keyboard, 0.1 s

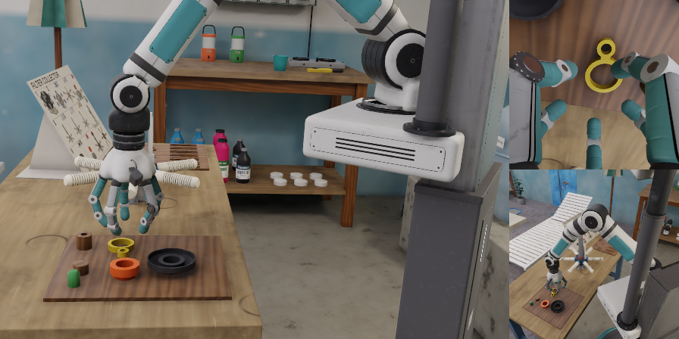R -223 428 1100, -1 100 0, -82 -1 57, 66, tips 0 -41 146, 39 -13 147, 24 33 147, -24 33 147, -39 -13 147. Base. Camera 482, 2 27 96, 100 -6 0

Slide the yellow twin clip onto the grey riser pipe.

> a3 f2 s3 x1
